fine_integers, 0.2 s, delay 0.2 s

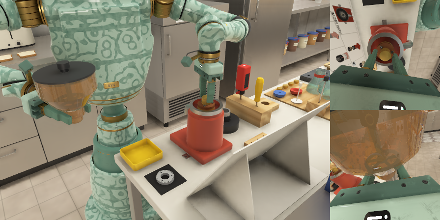R 517 -104 1080, 69 70 -18, 71 -70 0, 52. L 380 293 996, 2 -2 -100, -100 -4 -2, 43. Base. Camera 1086 -38 1374, -85 22 -49, 27 96 -3
51663,-10417,107958,-19351,-8109,-16144,5159,37962,29329,99600,-22607,21797,-374,4275,0,0,0

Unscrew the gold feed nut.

51657,-10429,108031,-19341,-8105,-16159,4140,37992,29443,99470,-20742,23558,-373,4275,-4,2,2
